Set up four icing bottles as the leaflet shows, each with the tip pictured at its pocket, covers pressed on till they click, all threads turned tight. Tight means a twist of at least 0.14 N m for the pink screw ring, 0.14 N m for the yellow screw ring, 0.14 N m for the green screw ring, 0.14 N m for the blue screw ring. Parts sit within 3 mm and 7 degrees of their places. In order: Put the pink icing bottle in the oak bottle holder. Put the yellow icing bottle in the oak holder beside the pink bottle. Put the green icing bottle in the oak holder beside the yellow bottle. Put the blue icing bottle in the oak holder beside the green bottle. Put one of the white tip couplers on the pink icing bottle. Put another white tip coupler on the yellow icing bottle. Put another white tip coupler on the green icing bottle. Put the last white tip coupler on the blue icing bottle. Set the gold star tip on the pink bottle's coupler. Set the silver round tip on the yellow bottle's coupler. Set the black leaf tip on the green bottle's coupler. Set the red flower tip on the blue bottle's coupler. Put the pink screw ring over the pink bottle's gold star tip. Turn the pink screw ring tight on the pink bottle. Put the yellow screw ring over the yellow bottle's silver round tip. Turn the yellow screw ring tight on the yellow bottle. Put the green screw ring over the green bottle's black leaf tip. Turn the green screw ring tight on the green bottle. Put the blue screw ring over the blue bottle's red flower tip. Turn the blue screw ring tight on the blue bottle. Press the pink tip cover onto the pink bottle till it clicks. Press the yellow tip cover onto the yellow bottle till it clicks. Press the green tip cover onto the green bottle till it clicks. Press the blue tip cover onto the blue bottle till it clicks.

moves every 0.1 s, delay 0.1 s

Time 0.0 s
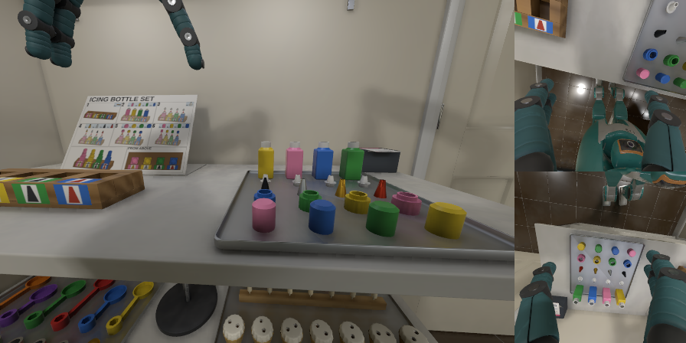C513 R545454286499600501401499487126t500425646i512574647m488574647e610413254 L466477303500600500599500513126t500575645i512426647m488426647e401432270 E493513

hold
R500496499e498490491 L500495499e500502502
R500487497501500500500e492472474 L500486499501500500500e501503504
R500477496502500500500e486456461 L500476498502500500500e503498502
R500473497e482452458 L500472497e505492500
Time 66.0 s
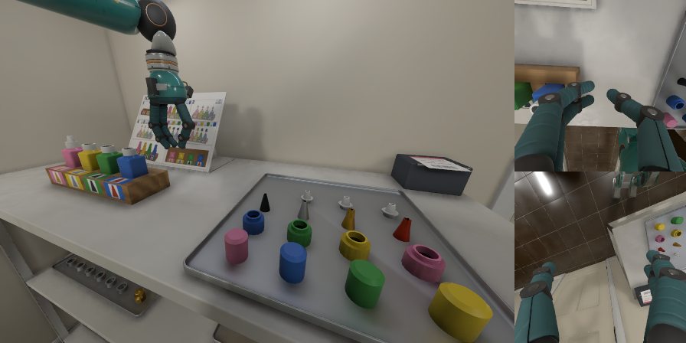C520 R607460233501600501422500563126t500425646i512574647m488574647e586416162 L452521353499600499594500465017t500518645i512484646m488484646e391453311 E539520

L551510489
L551512488
L551510489
L551510489
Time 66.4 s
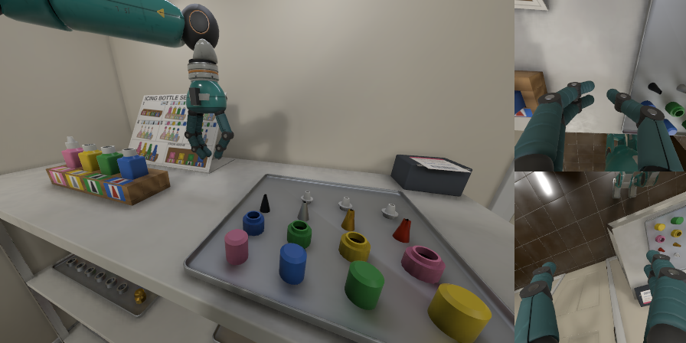C520 R607460233501600501422500563126t500425646i512574647m488574647e586416162 L474526348500600499593500464017t500518645i512484646m488484646e405461321 E539520

L551510489
L551510489
L551510489
L551510489
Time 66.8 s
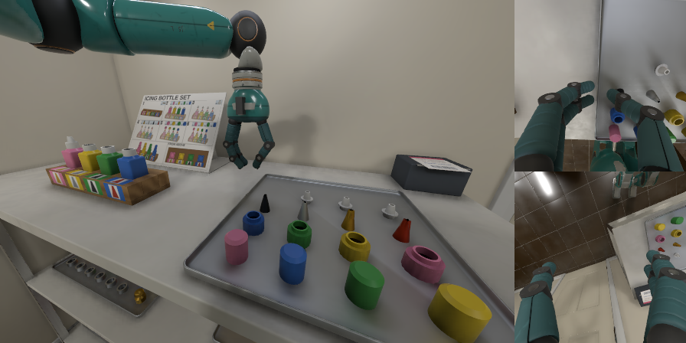C520 R607460233501600501422500563126t500425646i512574647m488574647e586416162 L497531343500600499593500465017t500518645i512484646m488484646e424469329 E539520

L551510489
L546509490e543507501
L537507491
L526505494
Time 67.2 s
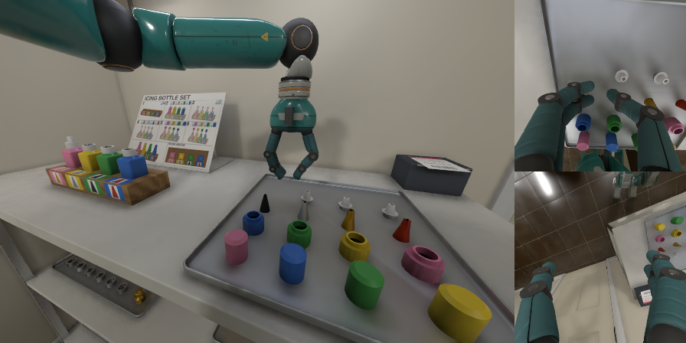C520 R607460233501600501422500563126t500425646i512574647m488574647e586416162 L519535338499600499593500464017t500518645i512484646m488484646e444474331 E539520

L515504497
L508502498
L504501499
hold
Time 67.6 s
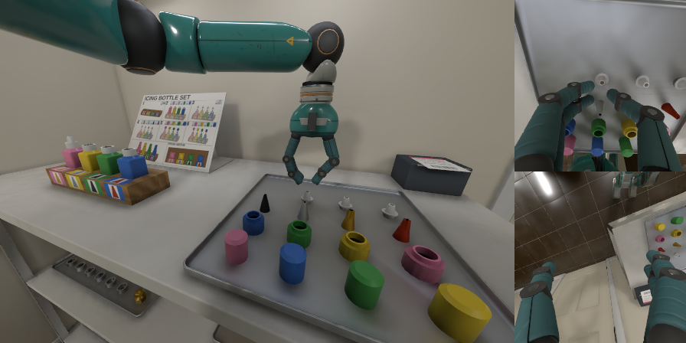C520 R607460233501600501422500563126t500425646i512574647m488574647e586416162 L526536336500600499593500464017t500518645i512484646m488484646e452476330 E539520

L501500500
hold
hold
hold
L500509500
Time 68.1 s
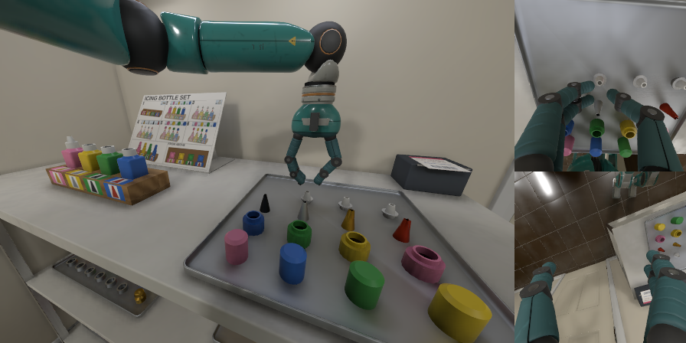C520 R607460233501600501422500563126t500425646i512574647m488574647e586416162 L527537336500600500593500464017t500518645i512484646m488484646e453476330 E539520

L500518500
L500521499
L501518499
L501510500
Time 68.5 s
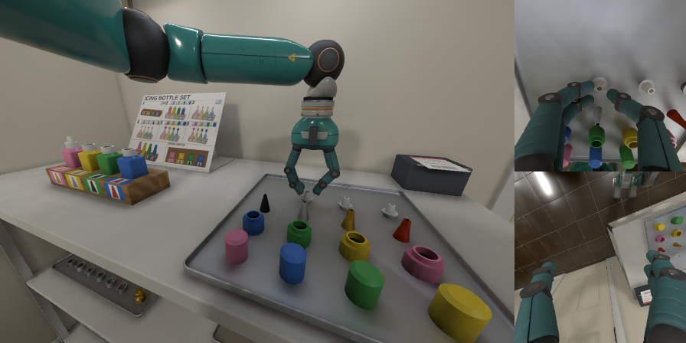C520 R607460233501600501422500563126t500425646i512574647m488574647e586416162 L527544336500600499593500464017t500518645i512484646m488484646e453479330 E539520

L500503500
hold
Lt500496500i500505500m500505500
hold
Lt500496500
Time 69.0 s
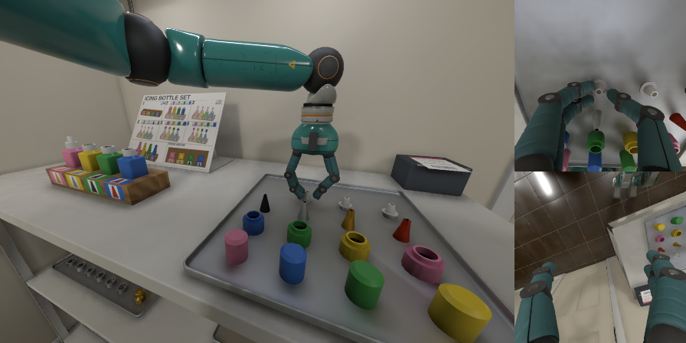C520 R607460233501600501422500563126t500425646i512574647m488574647e586416162 L527545336500600500593500464016t500518645i512484646m488484647e453480330 E539520

Lt500496500i500505500m500505500
Lt500496500i500505500m500505500
Lt500496500i500505500m500505500
Lt500501500i500500499m500505500
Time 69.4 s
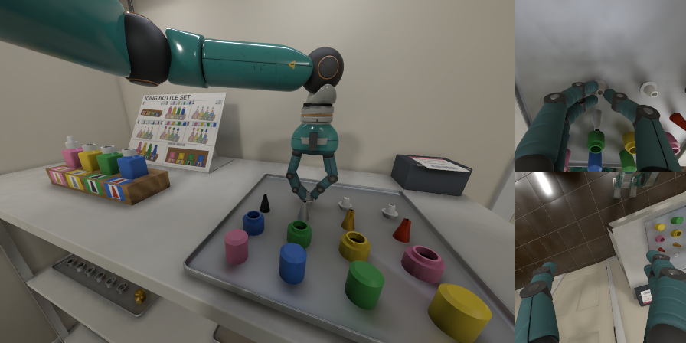C520 R607460233501600501422500563126t500425646i512574647m488574647e586416162 L527545336500600500593500464006t500513645i512489647m488490647e453480330 E539520

Lt500498499i500503499m500501499
L500501500t500495498i500505498m500502499
Lt500492497i500507498m500503498
hold
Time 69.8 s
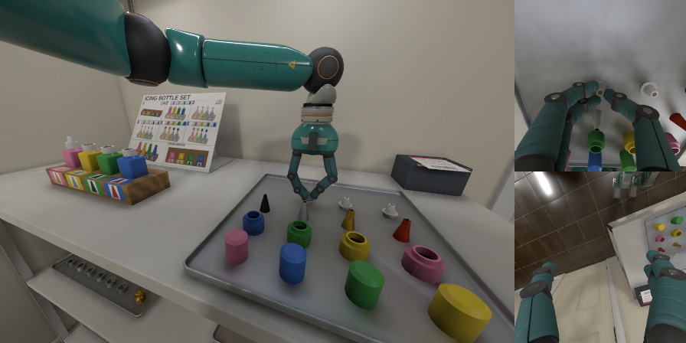C520 R607460233501600501422500563126t500425646i512574647m488574647e586416162 L527545336500600500593500464003t500512645i512490647m488494646e453480330 E539520

hold
L496491501i500508497
L489481502
L475475505
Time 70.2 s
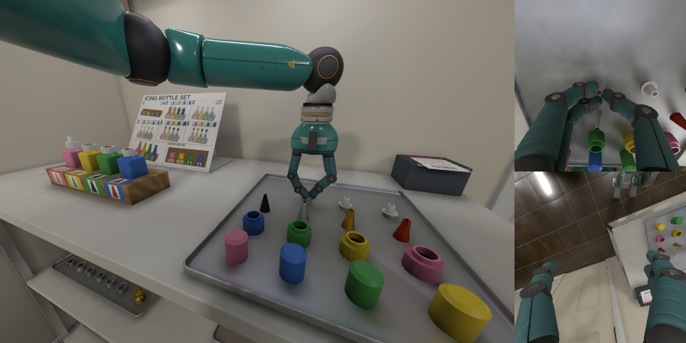C520 R607460233501600501422500563126t500425646i512574647m488574647e586416162 L527544336500600499593500464000t500511645i512490647m488496645e452479330 E539520

L462475507
L453478509501500500500
L450482510
L449486510
